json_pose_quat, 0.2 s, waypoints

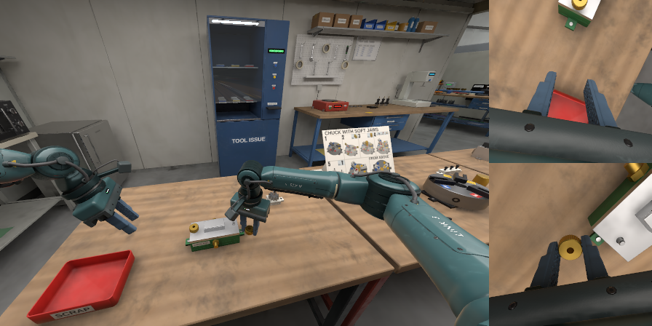R 477 -113 70, 0 0 -100, 57 82 0, 29. L 486 210 165, 7 -37 -93, -98 -21 1, 38. Base. Camera 119 -20 506, 87 -18 -46, -21 -98 0
{"right": {"position": [0.477, -0.113, 0.070], "rotation": [0.002, 0.300, 0.954, 0.000], "gripper": 0.029}, "left": {"position": [0.486, 0.210, 0.165], "rotation": [0.123, 0.762, -0.618, 0.147], "gripper": 0.038}, "base": [0.000, 0.000, 0.000]}

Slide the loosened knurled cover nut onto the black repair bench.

{"right": {"position": [0.468, -0.121, 0.051], "rotation": [0.002, 0.378, 0.926, -0.001], "gripper": 0.000}, "left": {"position": [0.486, 0.211, 0.166], "rotation": [0.123, 0.763, -0.617, 0.150]}}
